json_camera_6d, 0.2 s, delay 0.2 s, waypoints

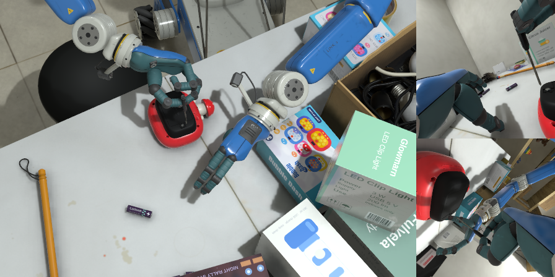R -40 -62 1303, 42 88 -23, 90 -36 25, 0, tips 19 36 107, 19 54 108, 7 44 64. L 0 66 1349, -58 66 49, 25 -43 87, 85, tips 15 3 124, 21 -97 125, 4 -97 125. Base. Camera 1289, 6 -44 -90
{"right": {"position": [-0.040, -0.062, 1.303], "rotation": [-0.135, 0.314, 0.940, 0.897, -0.365, 0.251], "gripper": 0.000, "thumb": [0.019, 0.036, 0.107], "index": [0.019, 0.054, 0.108], "middle": [0.007, 0.044, 0.064]}, "left": {"position": [0.000, 0.066, 1.349], "rotation": [-0.780, -0.620, -0.084, 0.245, -0.427, 0.870], "gripper": 0.085, "thumb": [0.015, 0.003, 0.124], "index": [0.021, -0.097, 0.125], "middle": [0.004, -0.097, 0.125]}, "base": [0.000, 0.000, 0.000]}

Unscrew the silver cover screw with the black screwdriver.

{"right": {"position": [-0.042, -0.062, 1.305], "rotation": [-0.102, 0.292, 0.951, 0.977, -0.148, 0.150], "gripper": 0.000, "thumb": [0.019, 0.039, 0.106], "index": [0.020, 0.050, 0.105], "middle": [0.007, 0.044, 0.065]}, "left": {"position": [0.000, 0.067, 1.349], "rotation": [-0.781, -0.619, -0.084, 0.246, -0.428, 0.870], "gripper": 0.085, "thumb": [0.015, 0.003, 0.124], "index": [0.021, -0.097, 0.125], "middle": [0.004, -0.097, 0.125]}, "base": [0.000, 0.000, 0.000]}
